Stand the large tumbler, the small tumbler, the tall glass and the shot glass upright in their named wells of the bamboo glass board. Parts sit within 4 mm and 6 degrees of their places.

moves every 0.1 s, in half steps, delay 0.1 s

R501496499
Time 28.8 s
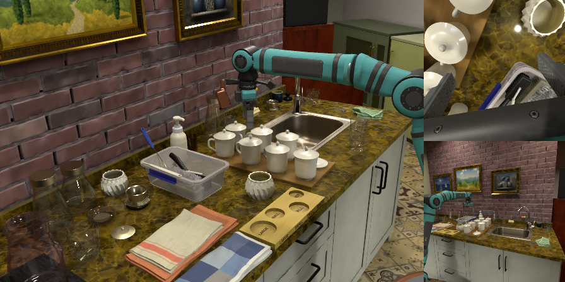C522 R528634611500600500505500400110

R495498490
R482502478500500503500
R459508456500500506500
R434516430500500508500
R413520411499500510500
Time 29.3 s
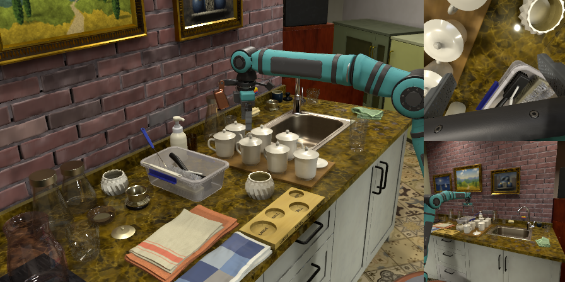C522 R524635607498600500505500400110

R402524399499500513500
R397526397499502516500
R396526394498502517500
R395526392500502518500
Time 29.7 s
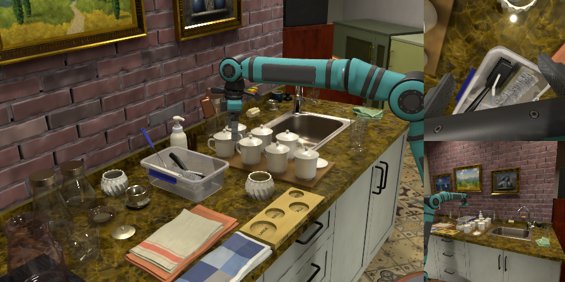C522 R511639594493600500505500400110

R395526392498502520500
R394524394500502521500
R394524394498500523500
R394524394498500523500
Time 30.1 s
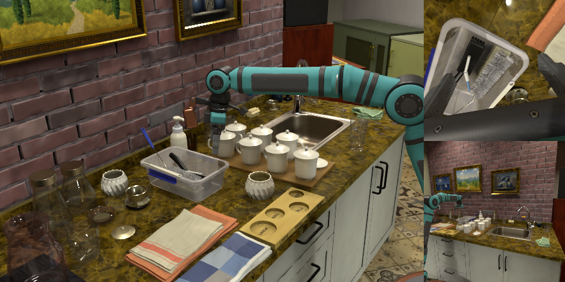C522 R492644576482598500503500400110

R394524394498500523500
R394524394498502523500
R394524394498502523500
R395524392498502523500
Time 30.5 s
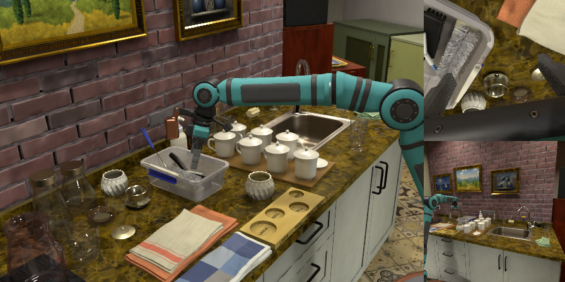C522 R477647561472596499503500400110

R394524394498502523500
R394524394500502524500
R394522394500500524500
R394524394498500523500
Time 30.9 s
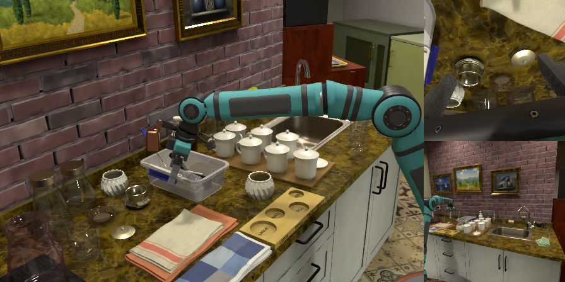C522 R458652543460592500502500400110

R394524394500500521500
R394524394498502520500
R394524394500502518500
R395524395500502518500
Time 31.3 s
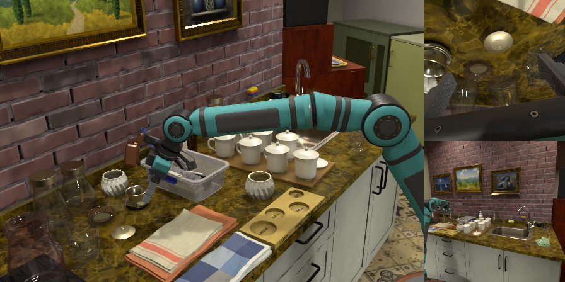C522 R440656526450587499501500400110

R396522394500500518500
R402522399499500516500
R413520411499500513500
R431516427
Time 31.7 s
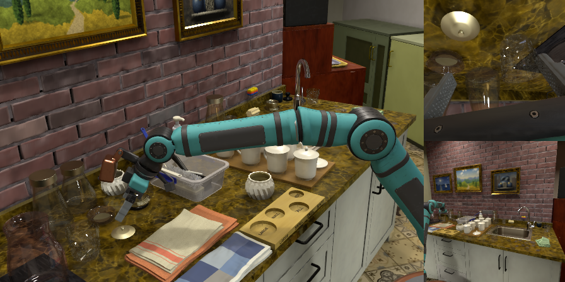C522 R424660510443582500501500400110

R452510449500500506500
R471504469
R486498485500500503500
hold
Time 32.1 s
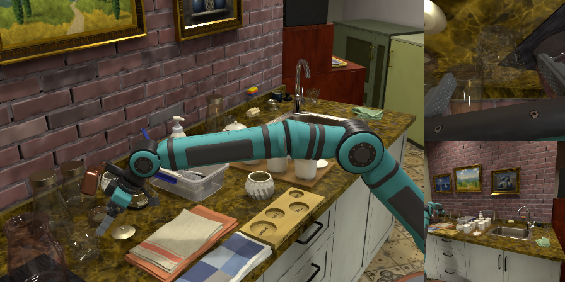C522 R416663502440580500500500400110

hold
hold
hold
R503498500
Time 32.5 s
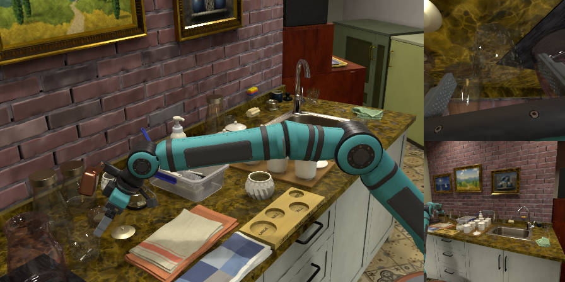C522 R415663502440580500500500400110

R500500500
R490504499
R474512499
R452524500
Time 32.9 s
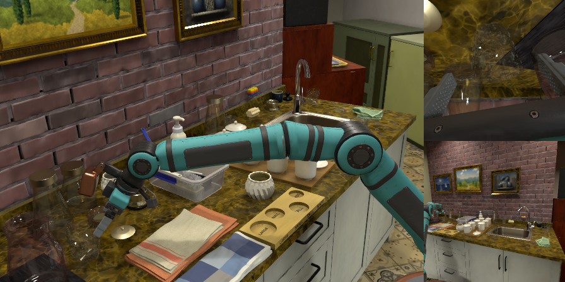C522 R415663502440580500500500400110

R436536499
R432544501
R438544501
R449538500
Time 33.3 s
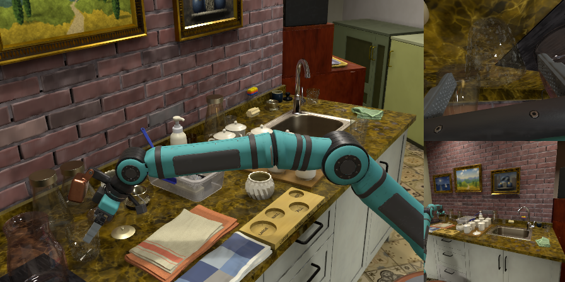C522 R406668502440580500500500400110

R460532499
R473524500
R483514501
R492508500
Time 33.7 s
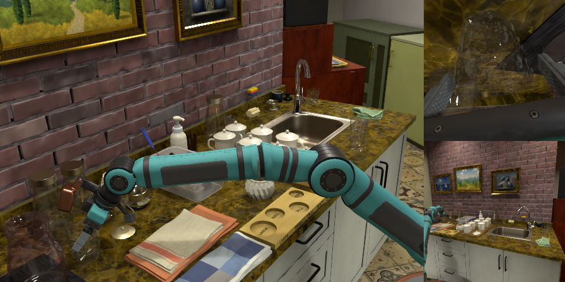C522 R398675502440580500500500400110

hold
hold
R503496500499500501493
hold
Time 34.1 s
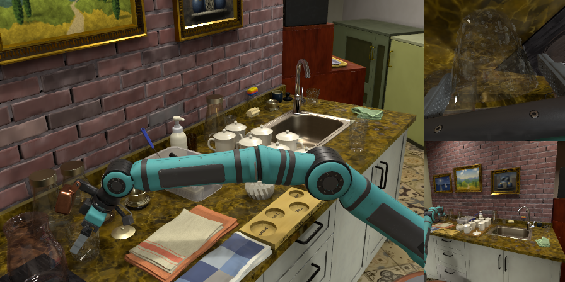C522 R397676502440580500500500400110

R503496500500500500493
R501496499500500500493
R501498499500500500493
R501498499500500500493
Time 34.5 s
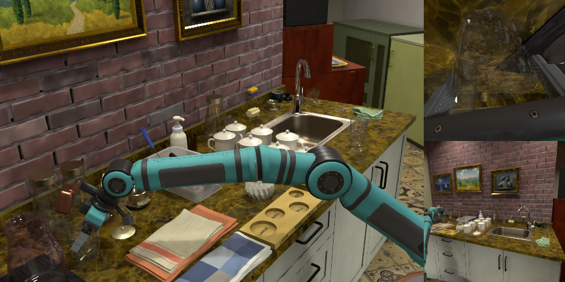C522 R398676502440580500500500400096

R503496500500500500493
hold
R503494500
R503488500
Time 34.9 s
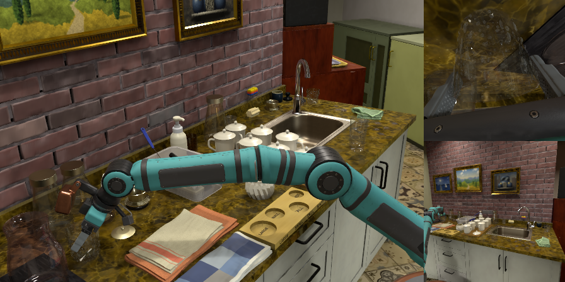C522 R397676502440580499500500400092

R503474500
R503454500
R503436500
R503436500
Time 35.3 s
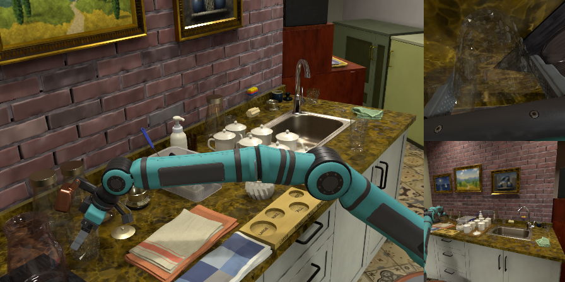C522 R397672502440580499500500400092

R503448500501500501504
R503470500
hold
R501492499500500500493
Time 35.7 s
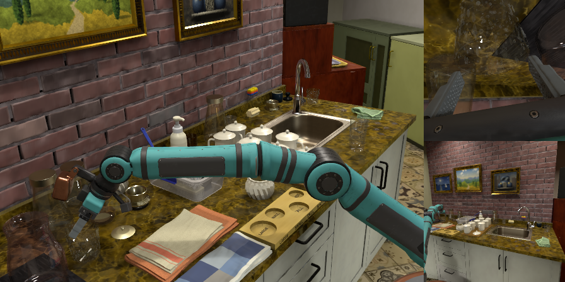C522 R398665502440580500500500400087

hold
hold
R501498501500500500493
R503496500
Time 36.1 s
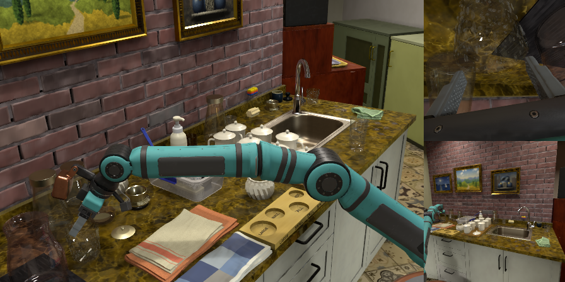C522 R397664502440580500500500400073

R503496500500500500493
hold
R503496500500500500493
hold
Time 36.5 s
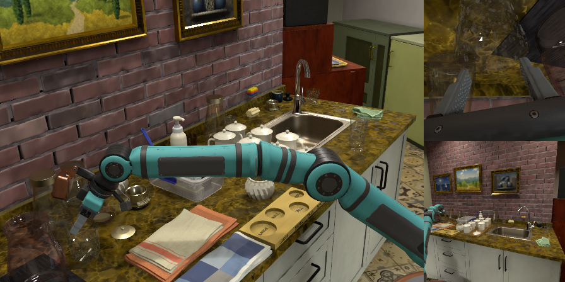C522 R398664502440580500500500400059

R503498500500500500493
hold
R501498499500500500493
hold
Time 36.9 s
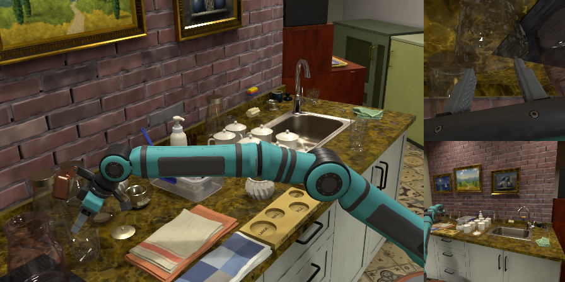C522 R398664502440580500500500400052

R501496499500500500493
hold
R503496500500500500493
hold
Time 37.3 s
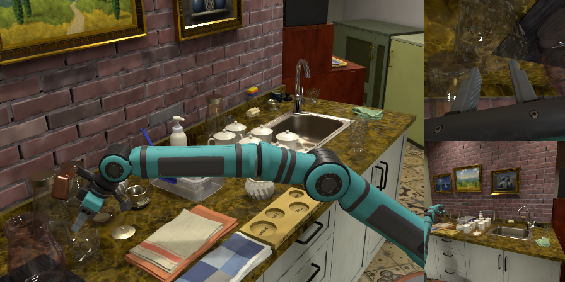C522 R397664502440580500500500400031

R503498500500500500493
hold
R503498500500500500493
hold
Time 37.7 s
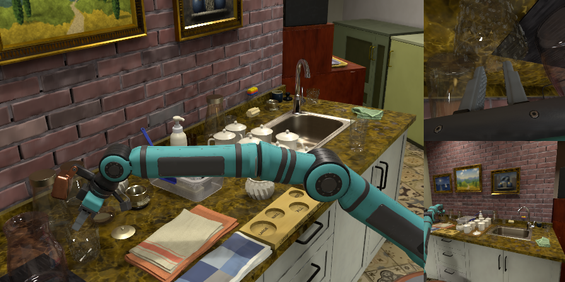C522 R397664502440580500500500400017

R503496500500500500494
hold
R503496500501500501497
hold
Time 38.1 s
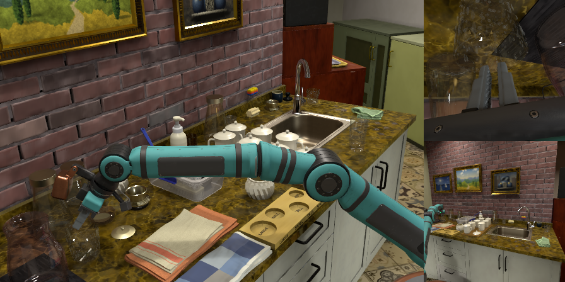C522 R398664502440580500500500400011

R503498500500500500540
R503496500499500501540
R503496500499500501540
R503496500500500500540
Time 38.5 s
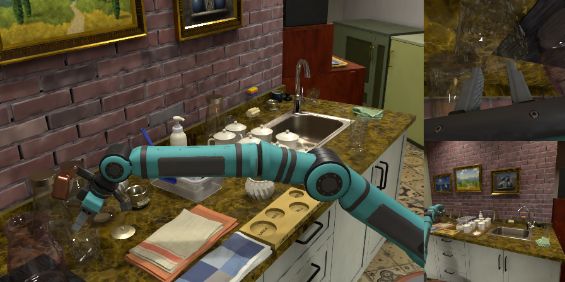C522 R398664502440580500500500400046

R501496499500500500540
R501498499500500500533
hold
R503496500
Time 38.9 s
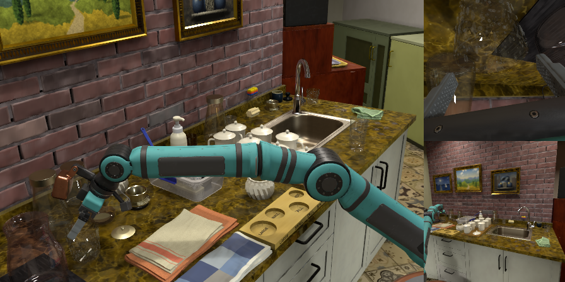C522 R398664502440580500500500400110

hold
R503502500
R503514500
R504532498
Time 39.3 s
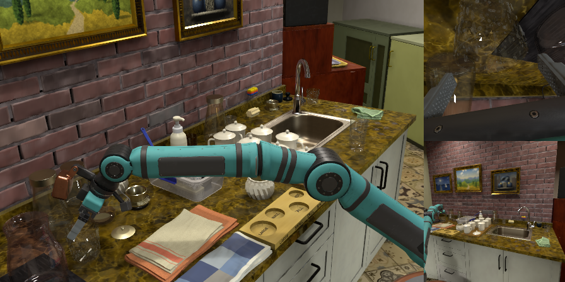C522 R398664502440580500500500400110

R504546498
R505552497
R504548498
R504538498
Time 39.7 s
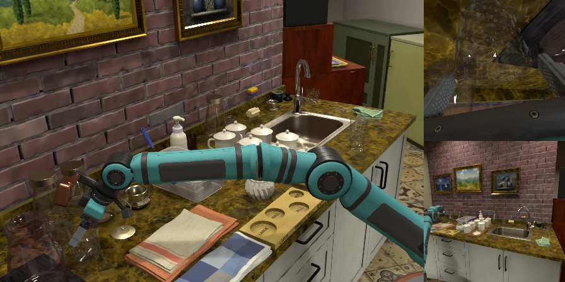C522 R398672501440580500500500400110

R503526500
R503514500
hold
hold
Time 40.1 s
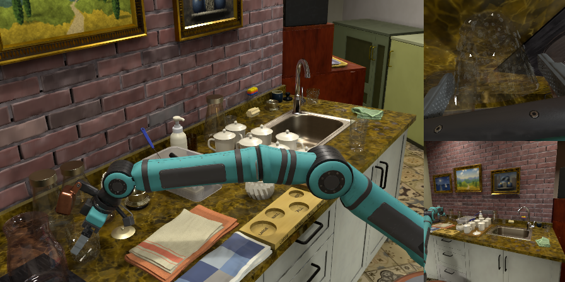C522 R398676501440580500500500400110

R503498500500500500460
R501498499500500500460
R501496499500500500460
R501496499500500500460
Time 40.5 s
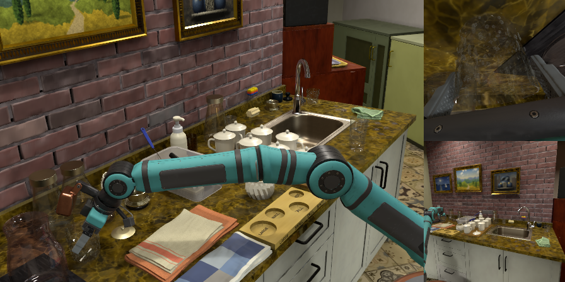C522 R398677501440580500500500400089

R503496500500500500490
R503492500500500500490
R503482500500500500490
R503464500
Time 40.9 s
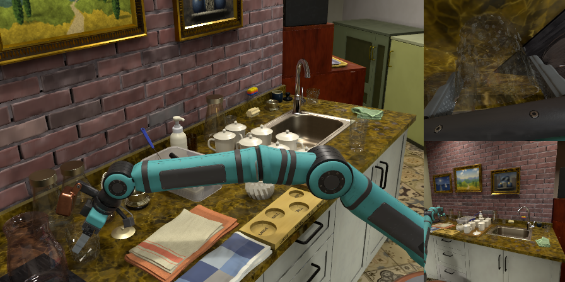C522 R398677501440580500500500400089

R503442500
R503434500
R503438500
R503456500
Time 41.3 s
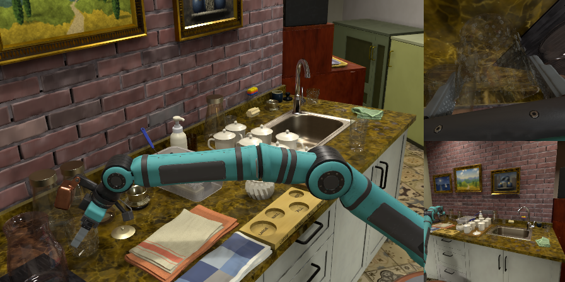C522 R398669501440580500500500400089

hold
hold
R503492500
hold
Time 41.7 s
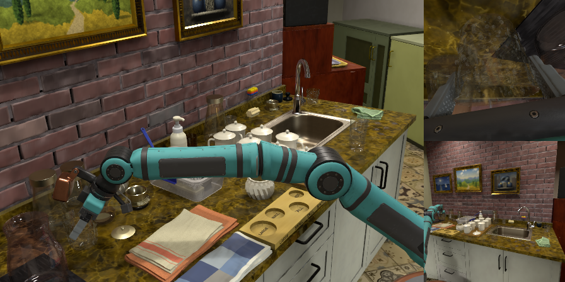C522 R398666501440580500500500400089

hold
hold
hold
R503494500
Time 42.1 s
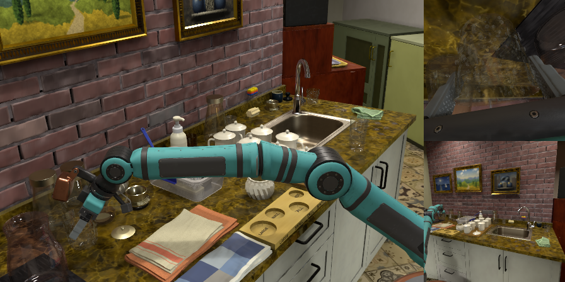C522 R398665501440580500500500400089

R506492500
hold
hold
R503494500
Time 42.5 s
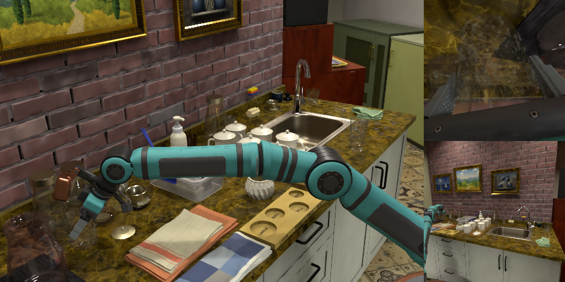C522 R398665501440580500500500400089

hold
hold
R520490502
R544486505
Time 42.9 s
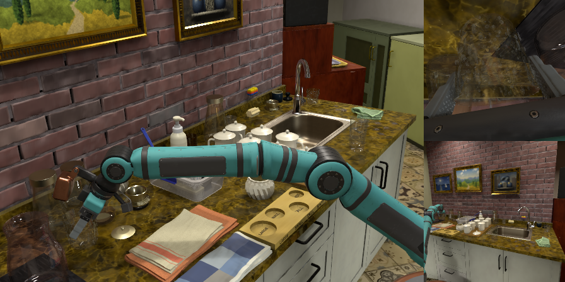C522 R398665501440580500500500400089

R581476511
R614470516500502500500
R638468519
R650468521500504500500
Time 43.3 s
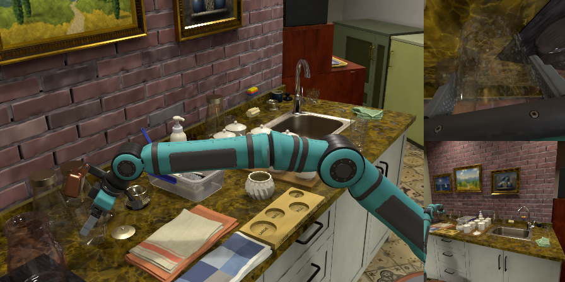C522 R408663503440580500500500400089

R654470523
R654472523500504500500
R654472523500504500500
R653474521
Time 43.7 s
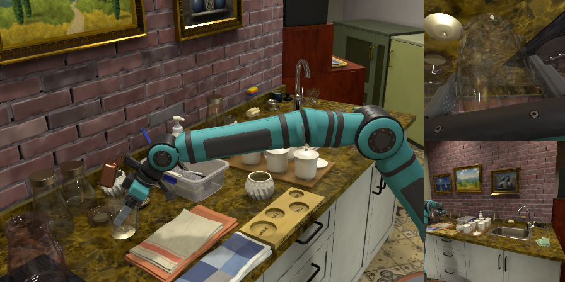C522 R434658507439579501498500400089

R654476520501504499500
R654480520501504499500
R656484521501506499500
R654490523
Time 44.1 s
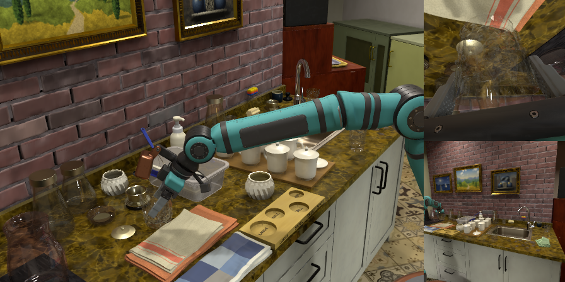C522 R458655510439580503496500400089

R656496524499504499500
R654500523499504499500
R656506521499504499500
R655512518500504500500
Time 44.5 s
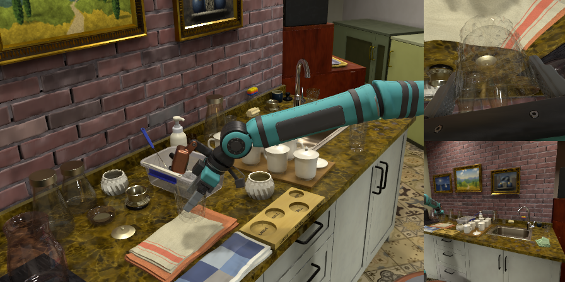C522 R482655514440580504494500400089

R654520517500504500500
R651526517500504500500
R647532516501504499500
R641536516501504499500
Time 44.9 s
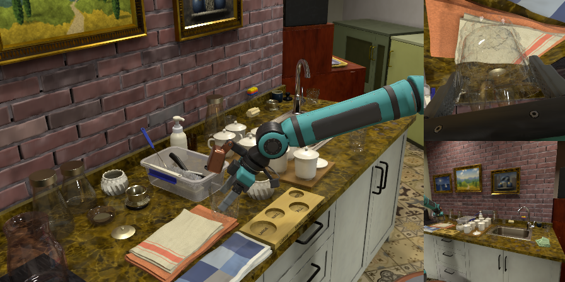C522 R506659517439579505492500400089

R625540513
R604538510
R573534506
R545526503
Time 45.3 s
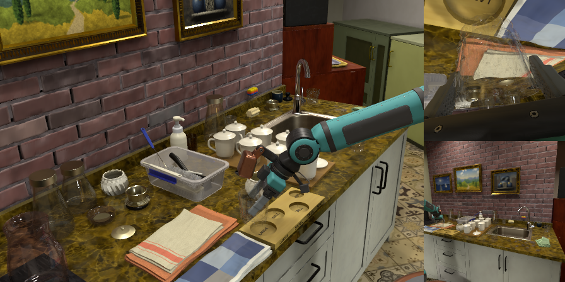C522 R525665519440580506490500400089

R524516503
hold
hold
hold
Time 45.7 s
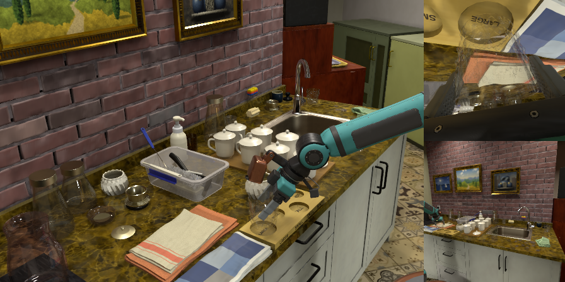C522 R529668519440580506490500400089

hold
R501498499
R501502499
R503508500
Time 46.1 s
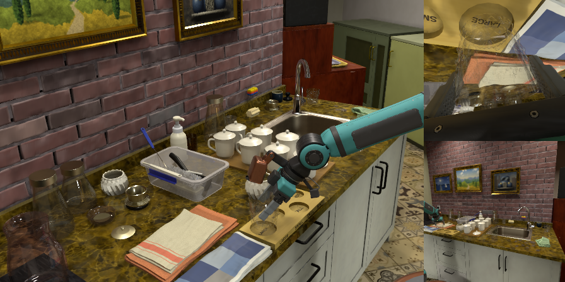C522 R529668519440580506490500400089

R503510500
R503512500
R503512500
R501512499
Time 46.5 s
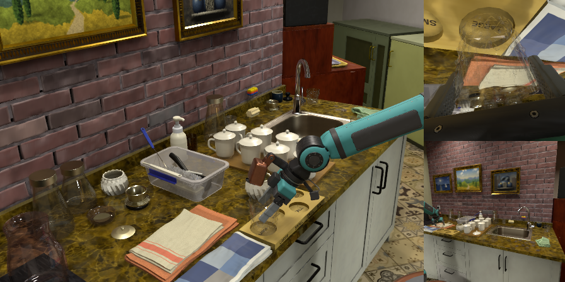C522 R529670519440580506490500400089

R503512500
R503512500
R503512500
R503512500
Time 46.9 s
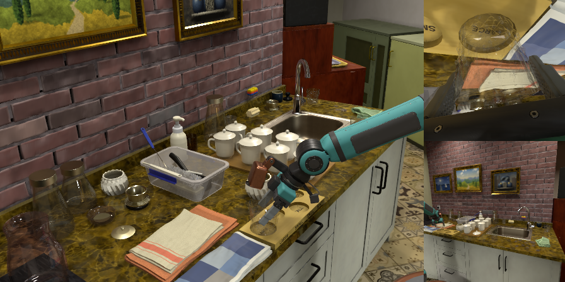C522 R529673519440580506490500400089

R500510500
hold
R503496500
hold
